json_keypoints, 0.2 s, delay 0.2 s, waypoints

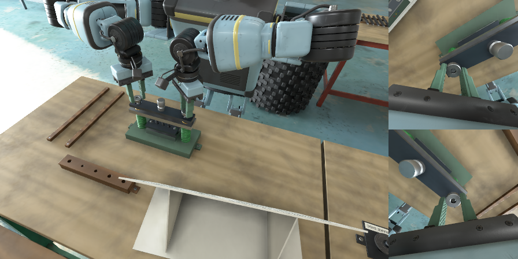R 393 -183 160, 0 0 -100, 84 -55 0, 28. L 392 -6 160, 0 0 -100, -67 -74 0, 28. Base. Camera 895 190 617, -67 -22 -71, -35 94 4
{"right": {"points": [392.3, -183.2, 280.3, 372.4, -170.1, 160.2, 412.9, -196.6, 160.3]}, "left": {"points": [392.2, -6.6, 280.5, 375.7, -24.2, 160.5, 408.2, 11.5, 160.5]}, "base": [0.0, 0.0, 0.000]}

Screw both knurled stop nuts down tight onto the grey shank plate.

{"right": {"points": [393.3, -182.8, 280.6, 391.6, -164.1, 160.5, 395.3, -202.2, 160.6]}, "left": {"points": [394.6, -6.9, 280.7, 375.0, -5.7, 160.8, 412.9, -8.3, 160.6]}, "base": [0.4, 0.4, 0.000]}
